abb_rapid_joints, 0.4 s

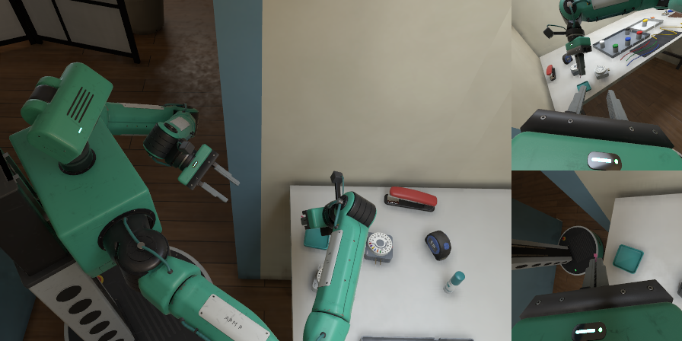R joints 87 73 -84 110 -58 81 -34, 482 -309 133, -16 53 -83, 91 -24 -33, 1. L joints 55 1 -64 140 -153 89 19, 337 -164 227, 41 -81 -41, -89 -26 -36, 40. Torso joints 532. Camera 32 -734 1214, 33 48 -82, 82 -57 -1
T_ROB_R: MoveAbsJ [86.9,73.0,-83.9,110.5,-58.3,81.2,-34.3], vmax, fine, tool0;
T_ROB_R: g_MoveTo 1.3;
T_ROB_L: MoveAbsJ [54.9,1.0,-63.9,139.9,-153.0,88.8,18.7], vmax, fine, tool0;
T_ROB_L: g_MoveTo 40.4;
Set_torso [532.4];

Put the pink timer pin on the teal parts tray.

T_ROB_R: MoveAbsJ [86.3,73.9,-85.8,116.0,-76.7,73.2,-23.9], vmax, fine, tool0;
T_ROB_R: g_MoveTo 0.0;
